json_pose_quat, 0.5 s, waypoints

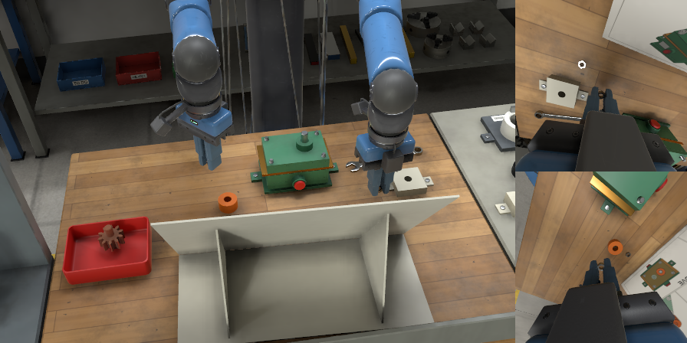R 563 -150 107, 0 0 -100, 64 77 0, 12. L 591 171 45, 1 0 -100, 23 -97 0, 12. Base. Camera 1353 -45 839, -72 -1 -70, 2 100 -4
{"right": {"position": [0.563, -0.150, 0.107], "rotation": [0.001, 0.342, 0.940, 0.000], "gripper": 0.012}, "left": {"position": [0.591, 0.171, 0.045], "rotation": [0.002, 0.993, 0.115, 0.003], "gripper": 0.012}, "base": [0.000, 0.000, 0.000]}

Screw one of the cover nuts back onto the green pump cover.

{"right": {"position": [0.562, -0.150, 0.107], "gripper": 0.000}, "left": {"position": [0.524, 0.113, 0.088], "rotation": [-0.001, 0.862, 0.507, 0.001], "gripper": 0.000}}
